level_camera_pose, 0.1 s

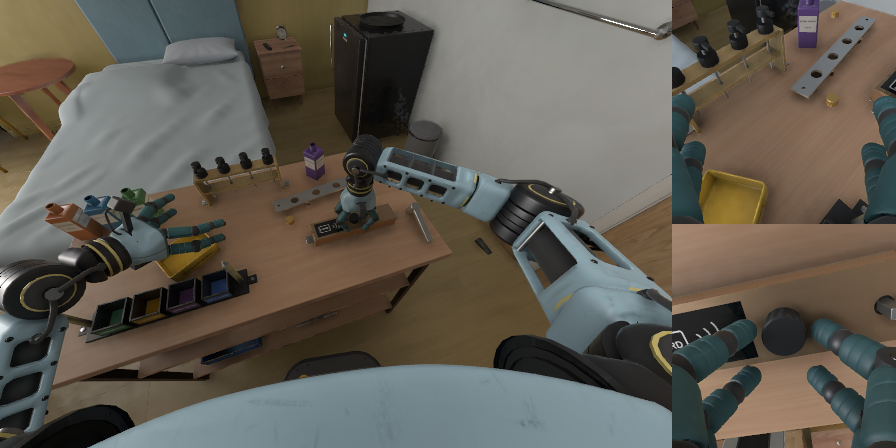R 54 512 364, 0 100 0, 99 0 13, 34, tips 19 -25 131, 19 25 131, -19 25 131, -19 -25 131. L -298 377 277, 36 44 82, 89 9 -44, 112, tips 19 66 131, 19 -66 131, -19 -66 131, -19 66 131. Base. Camera 568, 0 82 57, 100 0 0
R514628341500600500599500513034t500500500i500500500m500500500r500500500 L426594319536544582589509456112t500500500i500500500m500500500r500500500 B500500500

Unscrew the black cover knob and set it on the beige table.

R510628342500600500583500444034
